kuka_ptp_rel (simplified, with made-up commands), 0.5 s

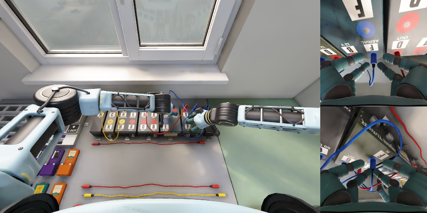R joints 89 62 -119 123 52 -39 -55, 443 -157 90, 38 34 -86, -68 74 -1, 32, tips 19 -24 109, 19 24 109, -19 6 130, -19 -11 132. L joints 77 14 -103 92 45 -68 -8, 517 -26 87, 50 -8 -86, 17 99 0, 32, tips 19 24 109, 19 -24 109, -19 -17 131, -19 17 131. Torso joints 725. Base. Head 0 53. Camera 126 -1 636, 60 0 -80, 0 -100 0

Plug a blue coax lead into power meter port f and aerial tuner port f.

R: PTP_REL {A1 0.00, A2 0.27, A3 -0.01, A4 0.40, A5 -0.36, A6 -0.12, A7 0.22}
R: GRIP(31.7)
R: SET_middle({middle_x 0.0, middle_y 36.8, middle_z 10.8})
R: SET_ring({ring_x 0.0, ring_y -30.1, ring_z 7.5})
L: PTP_REL {A1 0.05, A2 0.08, A3 -0.02, A4 0.36, A5 -0.16, A6 -0.19, A7 0.25}
L: GRIP(32.0)
